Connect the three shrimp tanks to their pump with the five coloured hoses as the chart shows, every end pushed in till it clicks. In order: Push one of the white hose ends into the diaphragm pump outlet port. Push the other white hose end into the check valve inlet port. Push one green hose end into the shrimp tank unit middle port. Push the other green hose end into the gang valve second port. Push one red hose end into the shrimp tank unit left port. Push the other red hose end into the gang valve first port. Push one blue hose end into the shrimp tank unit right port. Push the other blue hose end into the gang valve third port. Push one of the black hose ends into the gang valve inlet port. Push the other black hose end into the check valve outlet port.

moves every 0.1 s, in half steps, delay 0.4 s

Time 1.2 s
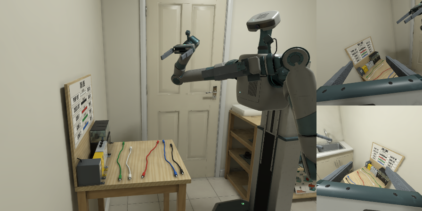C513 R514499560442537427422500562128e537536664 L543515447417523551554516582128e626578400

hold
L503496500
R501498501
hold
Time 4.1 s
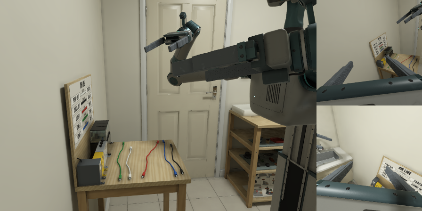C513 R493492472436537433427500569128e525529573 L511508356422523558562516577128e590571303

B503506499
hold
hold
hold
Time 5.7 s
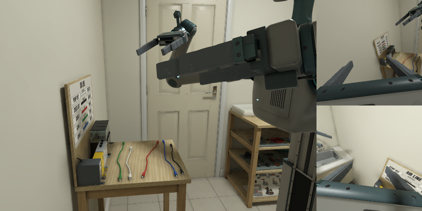C513 R485498459439542433426500567128e524530563 L507507345422523559562516576128e585571292

R439654500519490485500e521512516
R443670510519490485500e524510519
R449684521519492485500e525510520
R458692534519494485500e524512516
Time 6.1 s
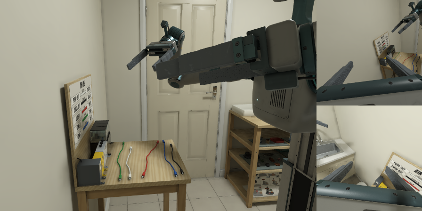C513 R475516455448553434422501562128e527531566 L507508345422523559562516577128e585571292

R466694546519494485500e522514515
R477690557520496486500e522512515
R489682563520496489500e522510515
R498666565519498491500e521510513
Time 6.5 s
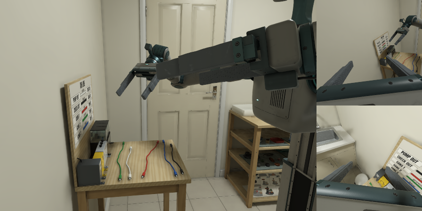C513 R466542456456564437419502558128e530533569 L507508345422523559562516577128e585571292

R504646565516498493500e517506512
R510624560514498495500e514506509
R511598553513498496500e510502507
R512568538510498496500
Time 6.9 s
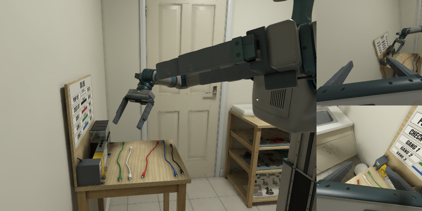C513 R461576465464574444417502556128e534535572 L507507345422523559562516576128e585571292

R508540523
hold
hold
R501498501
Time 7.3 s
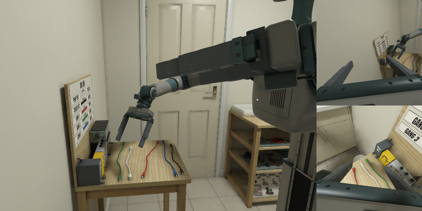C513 R462599475468580450416500554128e538536574 L507507345422523559562516576128e585571292

hold
hold
hold
hold
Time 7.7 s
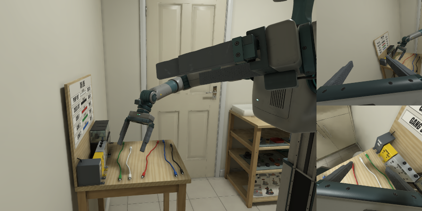C513 R462605478469582452416500554128e538536574 L507508345422523559562516576128e585571292

R503496500
hold
R503496500
R503496500
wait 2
R502506496500492500460
R502516490501480499460
R503526483501464499460
R505530482504450499460
R506534480504440499460
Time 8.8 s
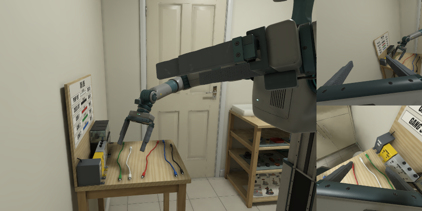C513 R463604478469582452416500554128e538536575 L507508345422523559562516576128e585571292

R506534480506436500473
R506530483504440499500
R506526486503448500500
R505522487503460500500
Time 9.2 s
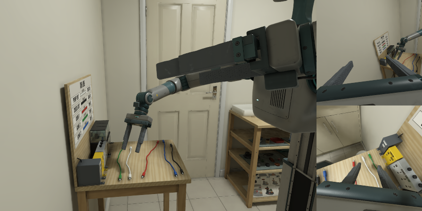C513 R463609476482583447406500533039e533539570 L507508345422523559562516576128e585571292

R503522486503472500500
R500518489501484501500
R500516492
R500510497501498501500
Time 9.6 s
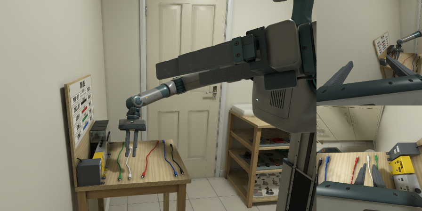C513 R463614473499584446400501502022e528541563 L506508345422523559562516577128e585571292

R501506499
hold
hold
hold
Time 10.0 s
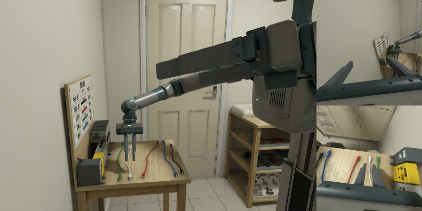C513 R463618471506585447401500489022e525544558 L507508345422523559562516576128e585571292

R503510480
R505524462
R507542446
R507550444
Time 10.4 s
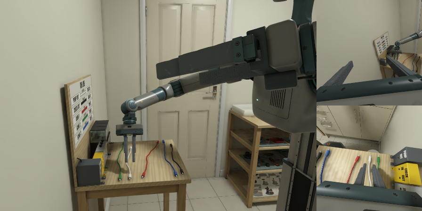C513 R463619471506585448401500489022e524544558 L507508345422523559562516576128e585571292

R507548458
R503536475
R503520492
R503508497
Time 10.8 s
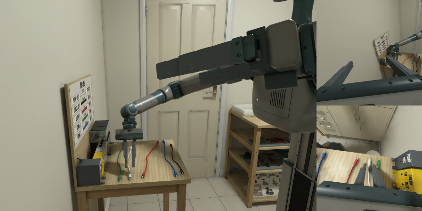C513 R464625463506585448401500489022e522548553 L507508345422523559562516577128e585571292

hold
hold
hold
R501500501500500500478
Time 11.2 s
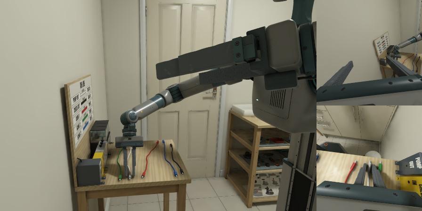C513 R464630459506585448401500489022e521551550 L507507345422523559562516576128e585571292

hold
hold
hold
R500492500e494490497
R500476500
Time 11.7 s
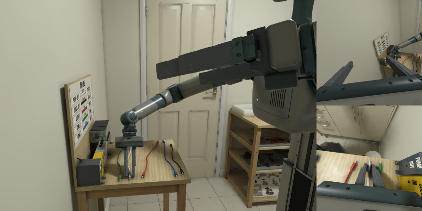C513 R464630459506585448401500489011e521551550 L507508345422523559562516576128e585571292

R494462497500514500500
R489454494500536500500
R485454493500558500500
R480456491499572501500e519494529
R476458492499578501500e521512519
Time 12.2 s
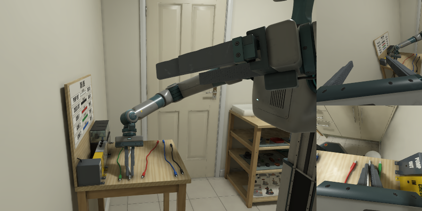C513 R464629459506585448401500489011e521550550 L506508345422523559562516576128e585571292

R472460491499582501500
R468464492499584501500
R465470489499586501500
R462478489499586501500
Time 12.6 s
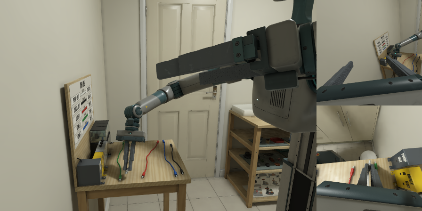C513 R461622458491585449402500518011e523546555 L507508345422523559562516576128e585571292

R459488489500586500500e472534438
R463500491500582500500e469534430
R468508492499576501500e471536426
R475518497499566501500
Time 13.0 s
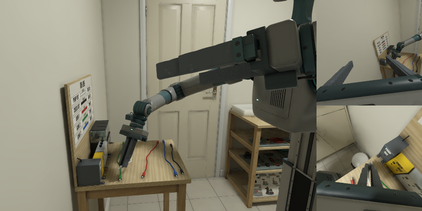C513 R456616457467585459422500563011e524550555 L507508345422523559562516576128e585571292

R479524498500554500500
R480524500500538500500
R477518499
R479510498
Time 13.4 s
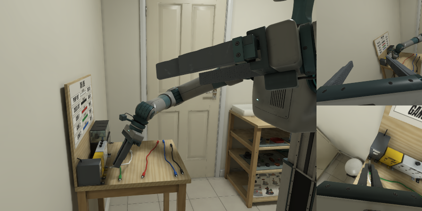C513 R449615455452585480461500592011e520556544 L506508345422523559562516577128e585571292

R483504500
R490500498
hold
hold
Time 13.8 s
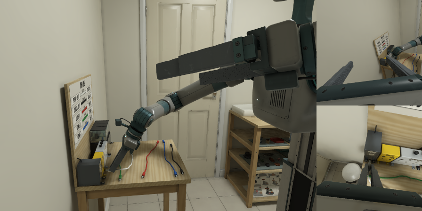C513 R445620454448585493487500599011e518561535 L507508345422523559562516577128e585571292

hold
hold
R500498503
R497498503
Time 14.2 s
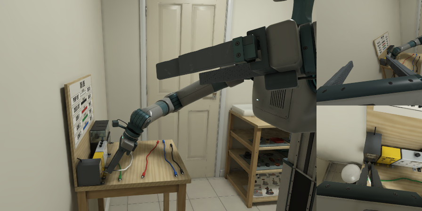C513 R442620453448585493487500599011e517561534 L507508345422523559562516576128e585571292

R491498503
R487498501
R480498500501500501500
R475498497
R465498495500500506500
R453500495
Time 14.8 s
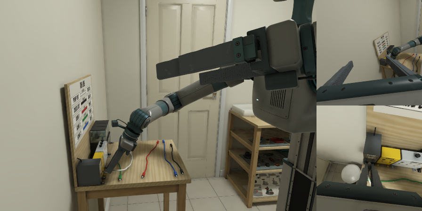C513 R441620454448585493487500599011e517561533 L507508345422523559562516576128e585571292

R455500496498500510500
R459500498
R475498499497500508500
R493498501498500504500
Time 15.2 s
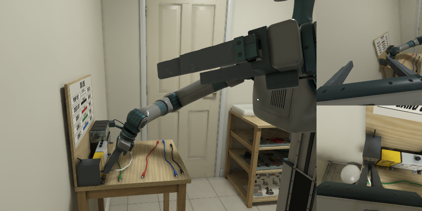C513 R439620453449586494487500599011e516560531 L507507345422523559562516576128e585571292

R503496503
R508496503499500501500
R510496502
hold
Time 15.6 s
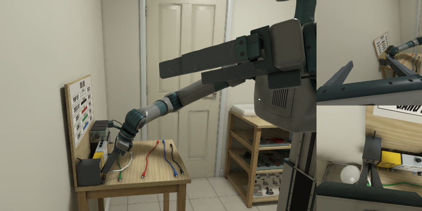C513 R438621453448585494487499599011e515561530 L507507345422523559562516576128e585571292

hold
hold
hold
hold
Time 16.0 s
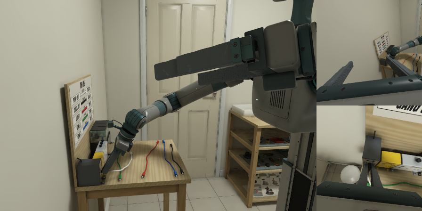C513 R438621453448585494487500599011e515561531 L506508345422523559562516577128e585571292

R506496500500500500511
R503494500
R507484502
R511472503500502500500
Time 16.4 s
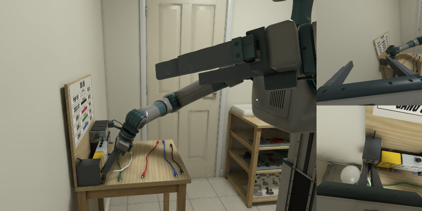C513 R438621453448585493487500599011e516561531 L506508345422523559562516577128e585571292

R524452510500512500500e494484508
R535438522500526500500e493482507
R537444548500548500500e496492501
R535464572500568500500e500506492
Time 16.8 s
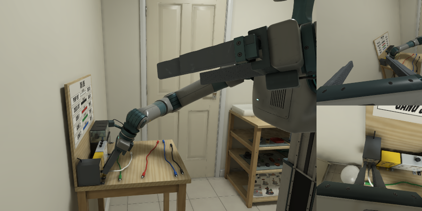C513 R438620453448585493487500599022e516561531 L507507345422523559562516576128e585571292

R532486589500582500500e496504487
R530498593500586500500e485482490
R529504594501588501500e475460494
R529506594503588500500e470448498
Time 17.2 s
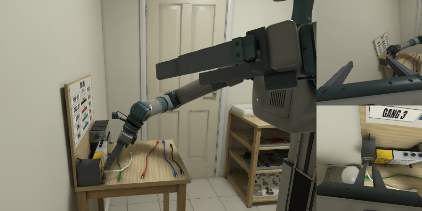C513 R443611457447585500501500600022e515558533 L507508345422523559562516576128e585571292

R530508593501588499500e472446496
R532510591501588499500e475450497
R535516589500586500500e477450499
R533520584500584500500e480454500
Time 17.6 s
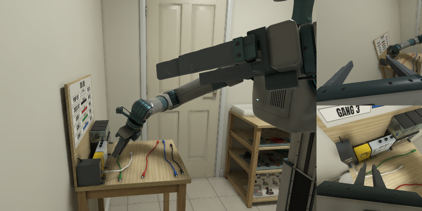C513 R448610474456585528555501584022e512554532 L507508345422523559562516576128e585571292

R531522576500576500500e486466500
R528524567500566500500e496488501
R525524559500548500500e504504507
R520524553500530500500e510506516
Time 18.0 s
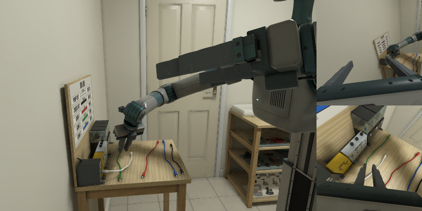C513 R453612488473585545586500550022e509547533 L507508345422523559562516577128e585571292

R515518539500516500500e511510514
R509512527e507506510
R505506514
hold
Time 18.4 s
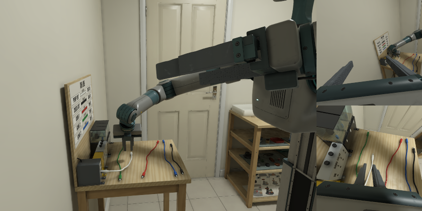C513 R458616500494585553599500511022e508543534 L507508345422523559562516577128e585571292

R503500503
hold
hold
hold
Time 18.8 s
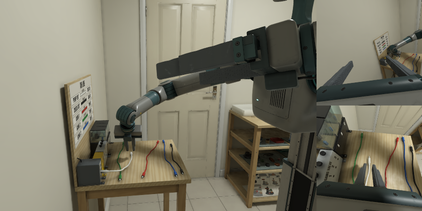C513 R459619505498585553600500504022e510544537 L507508345422523559562516576128e585571292

R502512517500492500500
R501526533500484500500
R500542544500478500500
R499548542500478500500
R501546533
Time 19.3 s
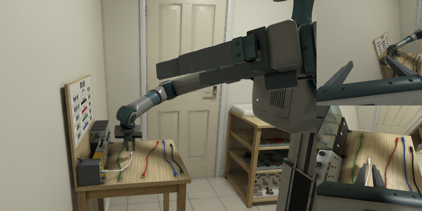C513 R459620506497585553600500506022e511544538 L507508345422523559562516576128e585571292

R501534521500492500500
R500518508
hold
hold
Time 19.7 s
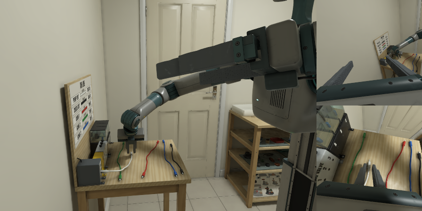C513 R459628513491585552598499517022e514546543 L507507345422523559562516576128e585571292

hold
hold
hold
R501500501500500500478
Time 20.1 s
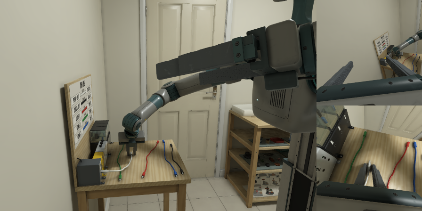C513 R459630514490585552598500519022e515547543 L507508345422523559562516576128e585571292

hold
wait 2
R503492500
R502478496
R496458484499490501500
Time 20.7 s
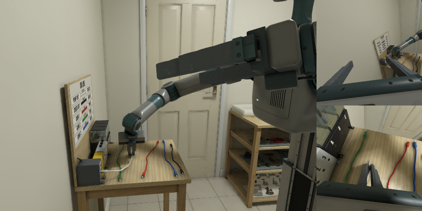C513 R459630514490585552598500519011e515547543 L507508345422523559562516576128e585571292

R490442466499470501500
R484436449500448500500
R479440437500430500500
R475452430500420500500
R474464423500418500500e494468508
